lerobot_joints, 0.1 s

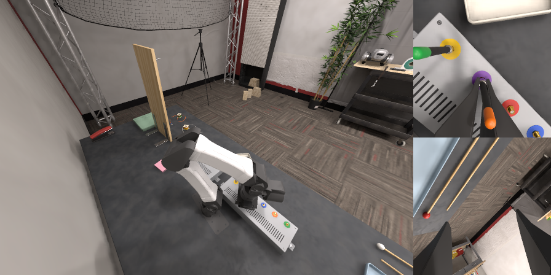R joints -9 -27 125 35 81 30, 363 -298 176, 74 4 -67, 37 81 46, 75. L joints 45 -28 144 63 108 -93, 233 263 62, 23 21 -95, 67 -74 0, 8. Camera -112 70 656, 44 63 -64, 82 -57 0
{"right_j1.pos": -8.8, "right_j2.pos": -27.2, "right_j3.pos": 125.0, "right_j4.pos": 35.1, "right_j5.pos": 81.1, "right_j6.pos": 30.2, "right_grip.pos": 100, "left_j1.pos": 44.5, "left_j2.pos": -27.6, "left_j3.pos": 144.0, "left_j4.pos": 62.8, "left_j5.pos": 108.2, "left_j6.pos": -93.3, "left_grip.pos": 10}

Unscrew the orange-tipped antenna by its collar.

{"right_j1.pos": -8.8, "right_j2.pos": -27.2, "right_j3.pos": 125.0, "right_j4.pos": 35.1, "right_j5.pos": 81.1, "right_j6.pos": 30.2, "right_grip.pos": 100, "left_j1.pos": 44.1, "left_j2.pos": -17.6, "left_j3.pos": 138.4, "left_j4.pos": 64.3, "left_j5.pos": 108.1, "left_j6.pos": -76.9, "left_grip.pos": 0}
